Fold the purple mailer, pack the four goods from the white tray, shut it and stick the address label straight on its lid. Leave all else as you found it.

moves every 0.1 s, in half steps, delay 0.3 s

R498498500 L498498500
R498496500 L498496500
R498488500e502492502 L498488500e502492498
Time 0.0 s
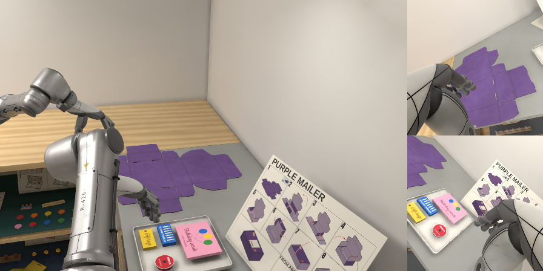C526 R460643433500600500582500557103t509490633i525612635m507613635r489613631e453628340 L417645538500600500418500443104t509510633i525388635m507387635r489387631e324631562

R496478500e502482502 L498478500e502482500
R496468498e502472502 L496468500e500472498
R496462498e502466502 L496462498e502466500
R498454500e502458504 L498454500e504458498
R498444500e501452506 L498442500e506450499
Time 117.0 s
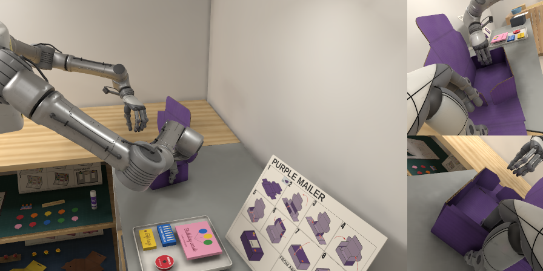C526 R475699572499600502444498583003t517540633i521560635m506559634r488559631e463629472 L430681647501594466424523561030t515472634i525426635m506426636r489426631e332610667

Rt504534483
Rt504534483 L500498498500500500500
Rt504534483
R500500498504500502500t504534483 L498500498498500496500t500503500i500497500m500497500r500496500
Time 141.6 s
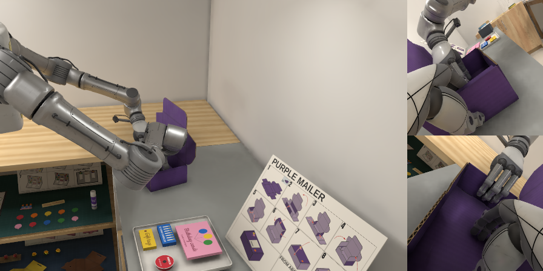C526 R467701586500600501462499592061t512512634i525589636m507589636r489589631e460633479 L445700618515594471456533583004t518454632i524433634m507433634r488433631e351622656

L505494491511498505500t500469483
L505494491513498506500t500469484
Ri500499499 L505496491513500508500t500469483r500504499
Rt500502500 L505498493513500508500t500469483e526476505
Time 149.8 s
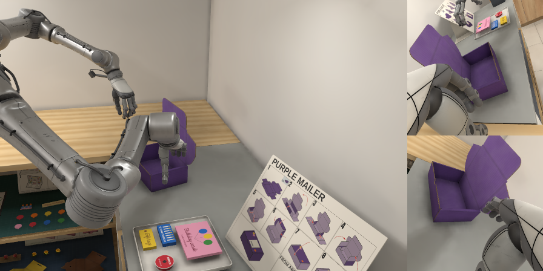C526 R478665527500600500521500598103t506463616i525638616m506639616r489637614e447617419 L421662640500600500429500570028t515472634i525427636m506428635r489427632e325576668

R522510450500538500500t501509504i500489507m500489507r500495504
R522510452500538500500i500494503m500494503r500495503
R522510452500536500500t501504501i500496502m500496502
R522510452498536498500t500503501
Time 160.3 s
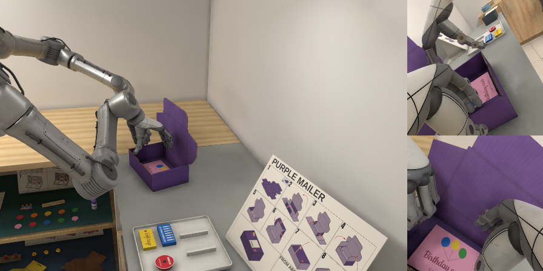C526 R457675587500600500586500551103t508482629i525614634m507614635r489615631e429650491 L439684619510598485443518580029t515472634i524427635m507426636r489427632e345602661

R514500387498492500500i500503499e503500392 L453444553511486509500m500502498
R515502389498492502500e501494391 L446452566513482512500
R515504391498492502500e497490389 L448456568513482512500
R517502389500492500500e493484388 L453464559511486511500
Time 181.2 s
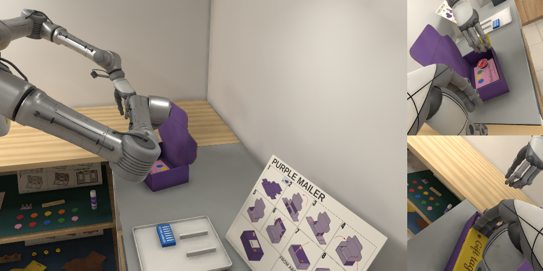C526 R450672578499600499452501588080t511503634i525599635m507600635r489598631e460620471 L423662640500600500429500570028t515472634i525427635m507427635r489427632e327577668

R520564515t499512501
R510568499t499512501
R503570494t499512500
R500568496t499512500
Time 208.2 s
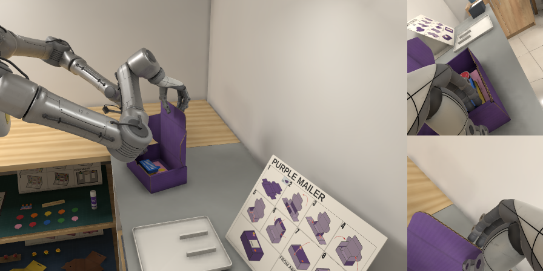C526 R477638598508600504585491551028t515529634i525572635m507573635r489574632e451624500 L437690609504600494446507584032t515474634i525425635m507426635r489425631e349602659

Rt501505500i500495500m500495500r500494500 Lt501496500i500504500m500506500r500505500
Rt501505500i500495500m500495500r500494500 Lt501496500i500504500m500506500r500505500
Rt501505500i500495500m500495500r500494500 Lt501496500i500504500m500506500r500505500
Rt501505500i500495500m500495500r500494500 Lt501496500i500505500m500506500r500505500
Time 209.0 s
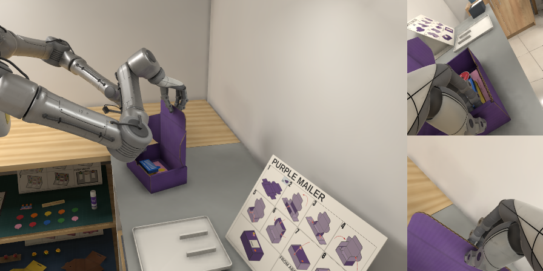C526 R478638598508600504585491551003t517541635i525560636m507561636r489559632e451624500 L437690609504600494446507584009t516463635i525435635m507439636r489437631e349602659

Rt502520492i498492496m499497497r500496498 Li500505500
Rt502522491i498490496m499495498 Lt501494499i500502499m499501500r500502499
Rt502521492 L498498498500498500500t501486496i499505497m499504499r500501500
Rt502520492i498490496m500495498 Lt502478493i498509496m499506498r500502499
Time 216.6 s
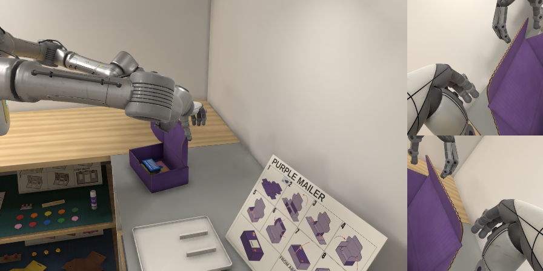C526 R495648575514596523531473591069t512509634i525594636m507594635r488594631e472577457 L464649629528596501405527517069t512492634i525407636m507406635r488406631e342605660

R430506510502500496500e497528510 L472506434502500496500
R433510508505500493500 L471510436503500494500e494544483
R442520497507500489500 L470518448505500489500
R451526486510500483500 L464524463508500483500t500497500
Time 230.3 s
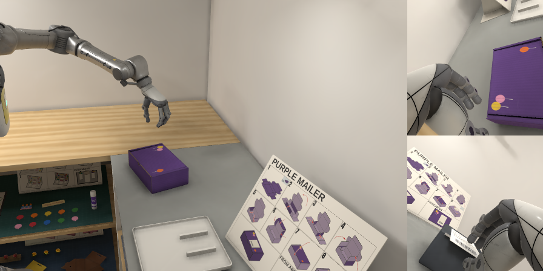C526 R471685395573568509567426509023t515531634i525571636m507571636r489571631e349665438 L456663623491599506412489546040t514477634i525422635m507421635r489421631e358590660

L501498506500510502500
L498498502500504500500
hold
hold
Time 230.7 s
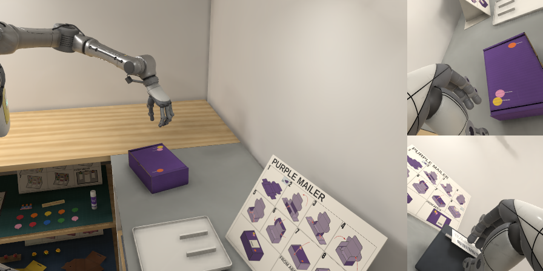C526 R477686396574567509566426509023t515531634i525571636m507571636r489571631e353666437 L458663627490599509423486562040t514477634i525422635m507421635r489421631e363588658

hold
hold
hold
L496498502
hold
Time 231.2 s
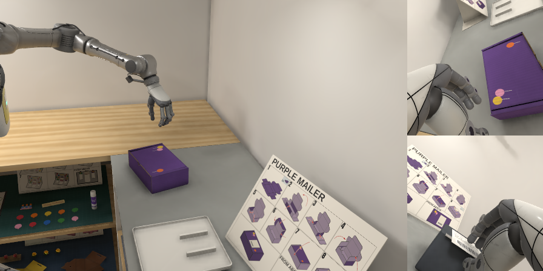C526 R476686396574567509566426509023t515531634i525571636m507571636r489571631e353666437 L458663627490599509424486564040t514477634i525422635m507421635r489421631e363588658

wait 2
Rt500503501i500496500m500496500r500497500
Rt501504501i500494500m500494500r500495500
Rt501505500i500494499
Rt501506500i500494500m500494500r500495500
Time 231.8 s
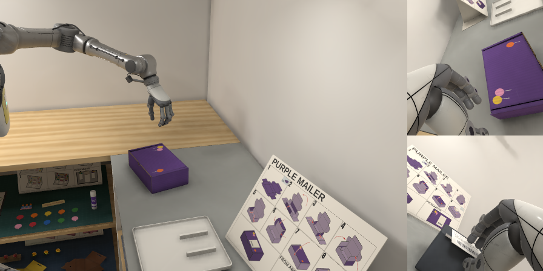C526 R476686396574567509566426509023t515531634i525571636m507571636r489571631e353666437 L458663628490599509424486564040t514477634i525422635m507421635r489421631e363588658

Rt501506500i500495500m500494500r500495500
Ri500495500m500494500r500495500
Rt501505500i500494500m500494500r500495500
Rt501506500i500494500m500499499r500495500
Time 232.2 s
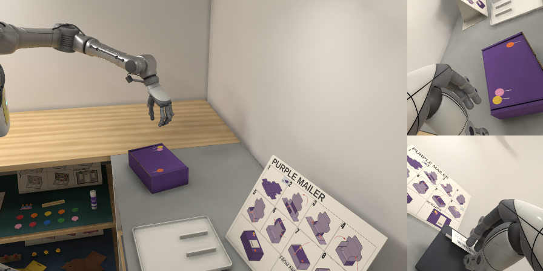C526 R476686396574567509566426509012t516536634i525564635m507564636r489566631e353666437 L458663627490599509424486564040t514477634i525422635m507421635r489421631e363588658

Rt501504499i500498499m500497498r500495500
Rt501508497i499496498m500496498r500493500
Rt501510496i499495497r500495500
Rt501509497m499496499r500499499
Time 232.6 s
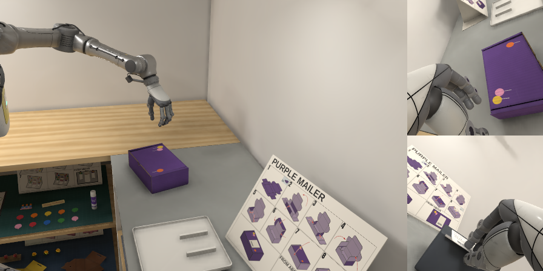C526 R476685396574567509566426509005t516539636i525559637m507560636r489558631e353666437 L458663628490599509424486564040t514477634i525422635m507421635r489421631e363588658

Rt501509497r500498499
Rt501508498 L498498500
Rt501509497m500496498r500499499
Rt501510497i499495498m500495498r500498499
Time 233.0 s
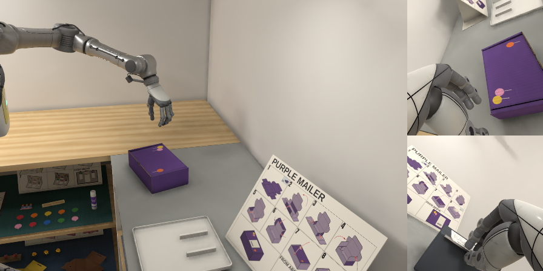C526 R476685396574567509566425509002t517540635i525558635m507560636r488555631e353666437 L458663628490599509424486564040t514477634i525422635m507421635r489421631e363588658

Rt501511496
R502494500t501512496i499494498m500494498
R506478501t501513496i498493498
R514462502t501512496i498492497m500494497
R522446503t500511496r501497499
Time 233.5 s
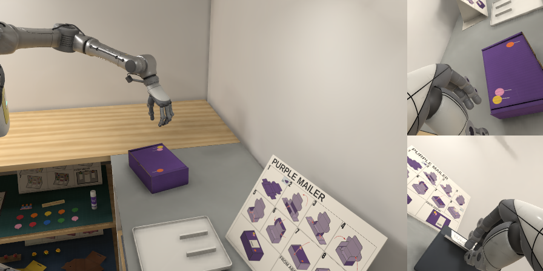C526 R476685396574567509566425509001t517541634i525558635m506560636r488555631e353666437 L458663628490599509424486564040t514477634i525422635m507421635r489421631e363588658

R526434505t500511496
R524430505t500510496r500499500
R518426504t499510496e525502493
R510416501t499510497e523500493
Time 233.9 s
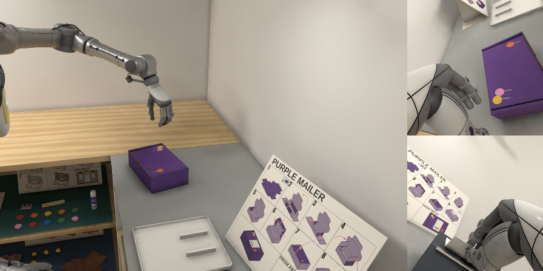C526 R479678396574567509566426509000t518544633i524556635m507557635r489554631e354666435 L458663628490599509424486564040t514477634i525422635m507421635r489421631e363588658

R498406500t499510497r500499500e516496488
R484396498t499510497e507494479
R476402497t499510496e501492476
R478418497t499510496e501492478
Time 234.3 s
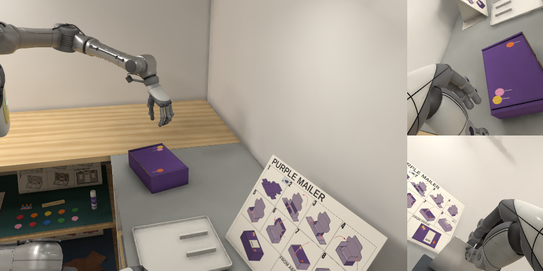C526 R483665397574567509567426509000t518544633i524556635m507557635r489553631e358666433 L458663628490599509424486564040t514477634i525422635m507421635r489421631e363588658

R484446498t499510496r500499500
R492474499t499510496
Rt498510496
Rt498510497
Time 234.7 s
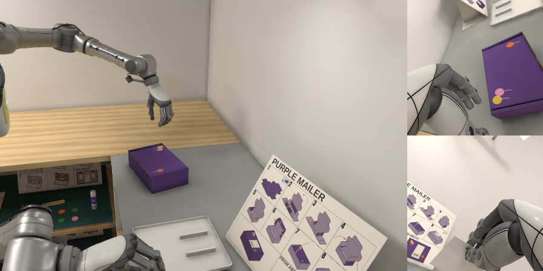C526 R480644396573567509567426509000t518544633i524556635m507557635r489552631e359664428 L458663628490599509424486564040t514477634i525422635m507421635r489421631e363588658

Rt498510497
Rt498510497
Rt498510496
R501500506t498510496
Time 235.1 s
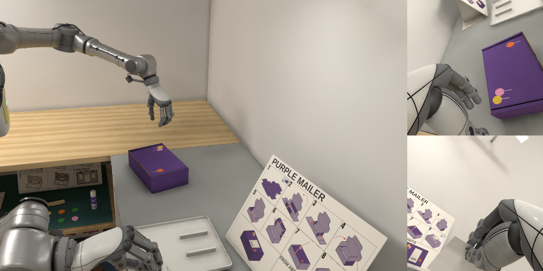C526 R479640396574567509566426509000t518544633i524556635m507557635r489551631e358663427 L458663628490599509424486564040t514477634i525422635m507421635r489421631e363588658

R510502517500496500500t498510496
R522504535500492500500t497510497
R532506556500490500500t497510497
R541506575500486502500t497510497e529508510
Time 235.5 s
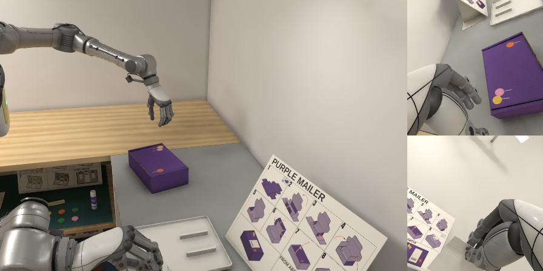C526 R480641397574567509566426509000t518544633i524556635m507557635r489551631e359663427 L458663628490599509424486564040t514477634i525422635m507421635r489421631e363588658

R551506595500482502500t497510496e536506506
R555506613500480502500t497510496e543506507
R557504632500478502500t497510496e549508512
R557500648500476502500t497510496e555506513
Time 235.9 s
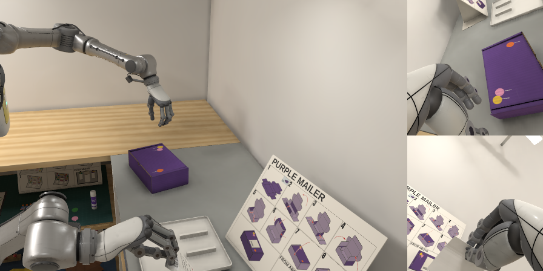C526 R487642410572568516566426515000t518544634i524556635m507557635r489551631e363665429 L458663628490599509424486564040t514477634i525422635m507421635r489421631e363588658

R553496663500474502500t497510496e561504515
R543492676500474504500t496510497e562502518
R534486687498474504500t496510497e566500518
R523482692498474502500t496510497e570498520
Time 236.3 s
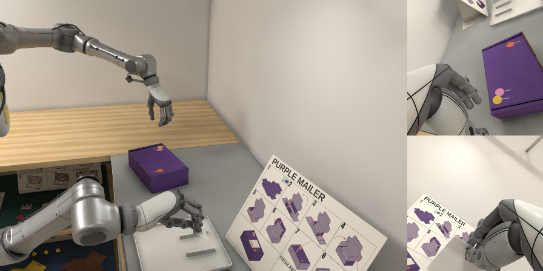C526 R500644439567569526564428525000t518544633i524556635m507557635r489551631e373666431 L458663628490599509424486564040t514477634i525422635m507421635r489421631e363588658

R509480696498476502500t496510496e572496523
R495480697500478504500t496510496e572492523
R481478693500482504500t496509496e572488523
R468478685498486504500t496509496e574486523
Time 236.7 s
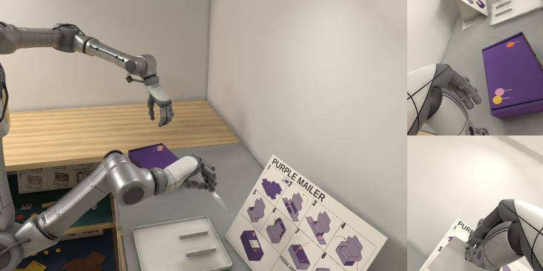C526 R507641478560571537560430538000t518544634i524556635m507557635r489551631e386666435 L458663628490599509424486564040t514477634i525422635m507421635r489421631e363588658

R455480674498490504500t495509497e576482521
R446486661498496504500t495510497e580476518
R441490642500500504500t495510497e585470512
R437494621500502504500t495510497e590460509
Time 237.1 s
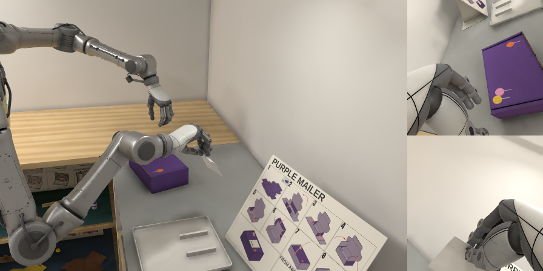C526 R503638514554574541558432545000t518544633i524556635m507557635r489551631e400664441 L458663628490599509424486564040t514477634i525422635m507421635r489421631e363588658

R437498601500504504500t495510496e596450507
R440502581498506504500t495510496r500499500e600442510
R446508564498508504500t495510496e599436514
R452508551497508506500t495510497e594430519
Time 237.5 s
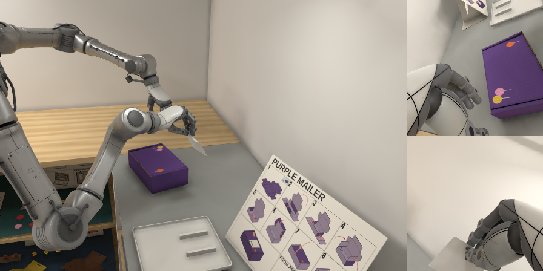C526 R490636547552576539560435547000t518544634i524556635m507557635r489551631e417659444 L458663628490599509424486564040t514477634i525422635m507421635r489421631e362588658

R455508539499508506500t495510497e588428523
R460510527497508506500t495510497r500501500e580430526
R464510518498506504500t495510496e571432527
R469508510498506504500t495510496e562434524
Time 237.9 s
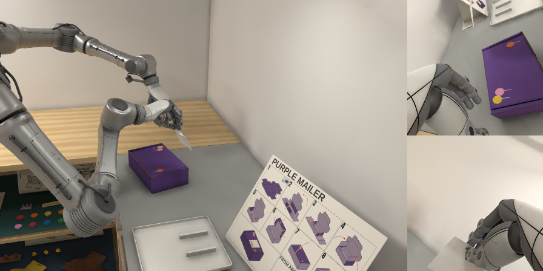C526 R479638560552578535564437544000t518544634i524556635m507557635r489550631e436647447 L458663628490599509424486564040t514477634i525422635m507421635r489421631e362587658

R473508503497504506500t495510496r500499500e552440520
R480508498t495510496e542444515
R484506496498502504500t495510496e535452510
R489504495t495510496r500501500e525460509
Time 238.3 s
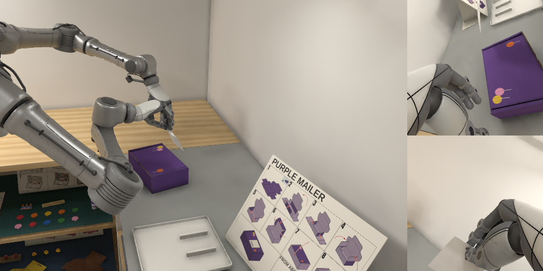C526 R473640563553579532567439541000t518544634i524556635m507557635r489551631e450633453 L458663628490599509424486564040t514477634i525422635m507421635r489421631e362588658

R491502495t495510497r500501500e517472506
R495500495500500502500t495510497e512482503
R497498496t495510496m499496499r500499500
Rt495510496
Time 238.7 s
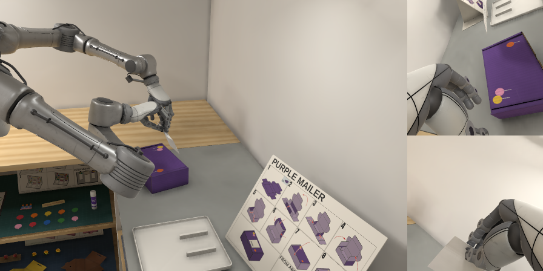C526 R470642563551580530569441541000t518544634i524556635m507557635r489551631e457623455 L458663628490599509424486564040t514477634i525422635m507421635r489421631e362587658

Rt495510496
Rt495510496m500496498
Rt495510496r500501500
Rt495510496
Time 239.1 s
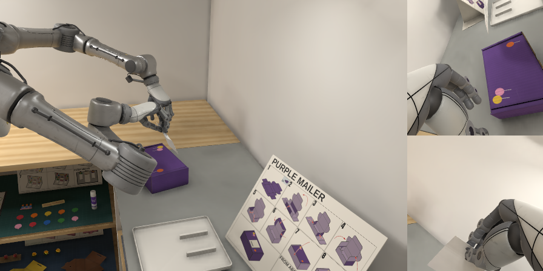C526 R469642562551581530570441541000t517544634i524556635m506556635r489550631e459621455 L458663628490599509424486564040t514477634i525422635m507421635r489421631e362588658

Rt495510496
Rt495510496
R498498496t495510496r500499500
Rt495511496
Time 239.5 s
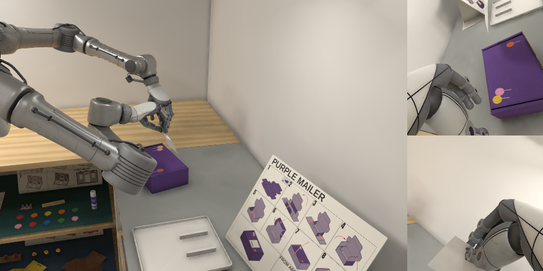C526 R469642562551581530570441541000t517544634i524556635m506556635r489551631e459621455 L458663628490599509424486564040t514477634i525422635m507421635r489421631e362588658

Rt495511496
Rt495511496
R495506507500500498500t495510496r500501500
R483520528503500492500t495510496
R470536551504500486500t495511496e483536558
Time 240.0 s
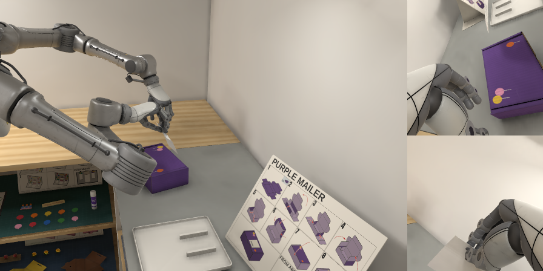C526 R469642562551581530570441541000t517544633i524556635m506556635r489550631e459621455 L458663628490599509424486564040t514477634i525422635m507421635r489421631e362588658

R462546568506500483500t495511496e475542576
R461550572506500483500t495511496r500499500e470542579
R466552566506500483500t495511496e467540571
R480552552506500485500t495511496e471530555
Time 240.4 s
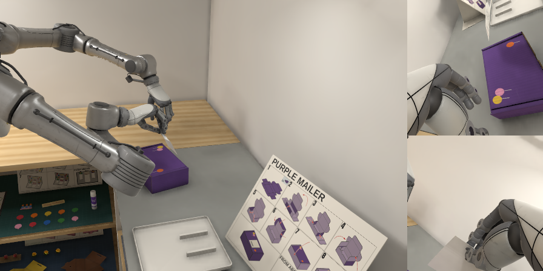C526 R467645566553579530568439540000t517544633i524556635m506556635r489551631e457626461 L458663628490599509424486564040t514477634i525422635m507421635r489421631e362588658

R498552532505500491500t495511496e478520532
R510544513505500495500t495511496i499494498r500501500e488512513
R508524503t495511496
R502506498t495511496
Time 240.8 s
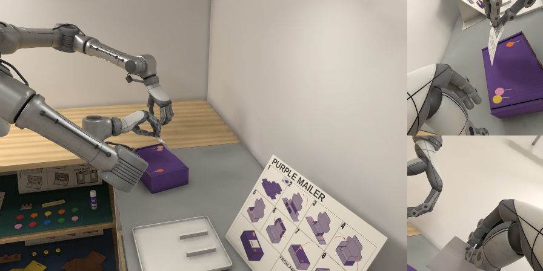C526 R461657582564569533559428537000t517544633i524556635m506556635r489550631e450634476 L458663628490599509424486564040t514477634i525422635m507421635r489421631e362588658

Rt495511496
Rt495511496r500499500
R498506498500500502500t495511496
R500524496499500508500t495511496
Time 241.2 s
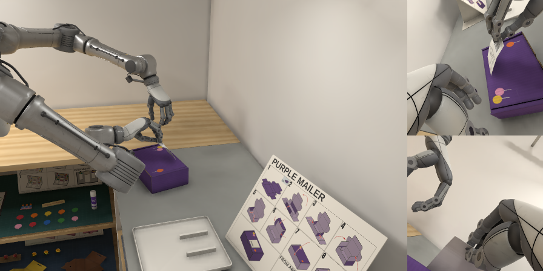C526 R462663584566567535557426535000t517544633i524556635m506556635r489551631e448636478 L458663628490599509424486564040t514477634i525422635m507421635r489421631e362588658

R501536494496500514500t495511496
R495536491494500515500t495511496r500501500
R489532491492500517500t495511496
R487528492490500519500t495511496e498502498
